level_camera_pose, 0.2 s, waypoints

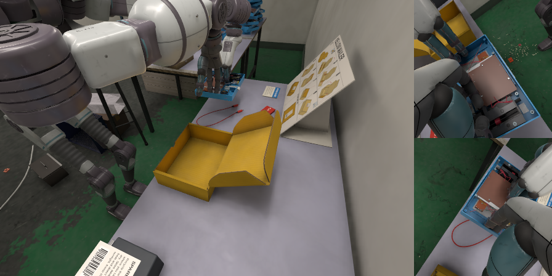R -20 361 623, -17 88 -44, 32 47 82, 119, tips 21 -12 152, 30 131 153, 6 131 154. L 69 401 816, 11 95 29, 35 -31 88, 7, tips 24 -39 133, 26 -77 135, 8 -54 93. Base. Camera 533, -4 70 72, 100 5 0
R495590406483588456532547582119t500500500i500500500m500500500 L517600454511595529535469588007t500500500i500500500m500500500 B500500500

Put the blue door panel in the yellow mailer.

R489590391482587454532549581108i500499500m500492501 L512600442511595530535468588000t500501500i502510495
